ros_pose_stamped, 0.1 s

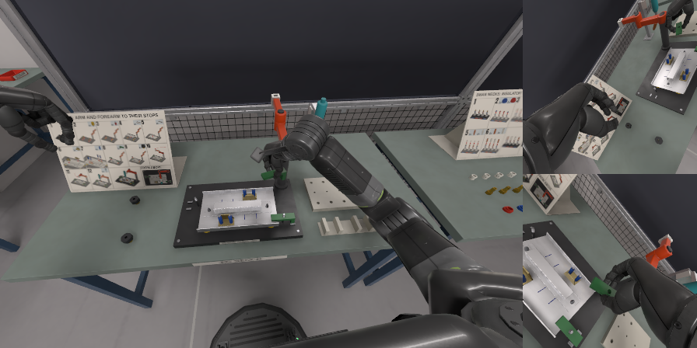R 466 -112 189, 0 0 -100, 97 25 0, 16, tips 15 30 124, 24 61 125, 6 61 125, -10 43 56, -22 42 51. L 452 358 371, 0 0 -100, -82 57 0, 12, tips 15 -33 125, 24 -60 126, 6 -61 125, -10 -40 66, -22 -39 60. Base. Head -9 47. Camera 73 -12 616, 67 -11 -73, -15 -99 0
right_pose: {position: {x: 0.4659, y: -0.1115, z: 0.1894}, orientation: {x: 0.611, y: 0.792, z: -0.002, w: 0.000}}
right_gripper: {position: 0.0162}
right_thumb: {thumb_x: 0.0153, thumb_y: 0.0298, thumb_z: 0.1240}
right_index: {index_x: 0.0240, index_y: 0.0609, index_z: 0.1248}
right_middle: {middle_x: 0.0063, middle_y: 0.0612, middle_z: 0.1251}
right_ring: {ring_x: -0.0100, ring_y: 0.0428, ring_z: 0.0559}
right_little: {little_x: -0.0220, little_y: 0.0420, little_z: 0.0509}
left_pose: {position: {x: 0.4524, y: 0.3584, z: 0.3709}, orientation: {x: -0.462, y: 0.887, z: 0.000, w: 0.001}}
left_gripper: {position: 0.0124}
left_thumb: {thumb_x: 0.0148, thumb_y: -0.0330, thumb_z: 0.1248}
left_index: {index_x: 0.0238, index_y: -0.0604, index_z: 0.1255}
left_middle: {middle_x: 0.0063, middle_y: -0.0606, middle_z: 0.1248}
left_ring: {ring_x: -0.0097, ring_y: -0.0399, ring_z: 0.0660}
left_little: {little_x: -0.0215, little_y: -0.0388, little_z: 0.0598}
base: {forward: 0.0000, left: 0.0000, turn_left: 0.000}
head: {pan: -0.155, tilt: 0.819}

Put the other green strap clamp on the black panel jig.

right_pose: {position: {x: 0.4658, y: -0.1107, z: 0.1902}, orientation: {x: 0.611, y: 0.792, z: -0.001, w: 0.001}}
right_gripper: {position: 0.0013}
right_thumb: {thumb_x: 0.0179, thumb_y: 0.0570, thumb_z: 0.1137}
right_index: {index_x: 0.0217, index_y: 0.0485, index_z: 0.1205}
right_middle: {middle_x: 0.0054, middle_y: 0.0490, middle_z: 0.1190}
right_ring: {ring_x: -0.0102, ring_y: 0.0430, ring_z: 0.0558}
right_little: {little_x: -0.0216, little_y: 0.0420, little_z: 0.0508}
left_pose: {position: {x: 0.4523, y: 0.3592, z: 0.3706}, orientation: {x: -0.462, y: 0.887, z: 0.000, w: 0.001}}
left_gripper: {position: 0.0123}
left_thumb: {thumb_x: 0.0148, thumb_y: -0.0333, thumb_z: 0.1248}
left_little: {little_x: -0.0212, little_y: -0.0389, little_z: 0.0590}
base: {forward: 0.0090, left: 0.0307, turn_left: 0.117}
